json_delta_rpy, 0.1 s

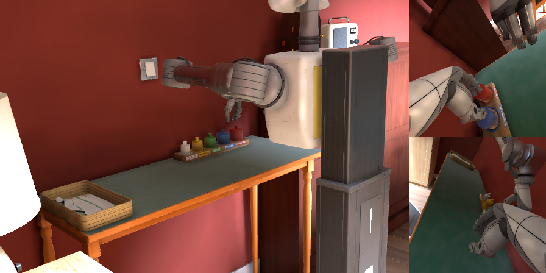R 461 -331 147, 0 0 -100, 50 87 0, 28, tips 15 28 134, 25 73 135, 7 73 135, -11 43 71. L 637 -231 142, 13 3 -99, -24 97 0, 38, tips 14 -24 134, 26 -78 136, 7 -78 136, -11 -44 71. Base. Camera -876 1260 596, 73 -64 -24, -67 -74 -4

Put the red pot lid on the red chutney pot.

{"left": {"position": {"x": -9.1, "y": 17.4, "z": 1.3}, "rotation": {"roll": -0.3, "pitch": 0.7, "yaw": 1.4}, "grip": 0.42, "index": {"index_x": -0.5, "index_y": -0.9, "index_z": 0.0}, "middle": {"middle_x": 0.0, "middle_y": -1.5, "middle_z": 0.0}}}
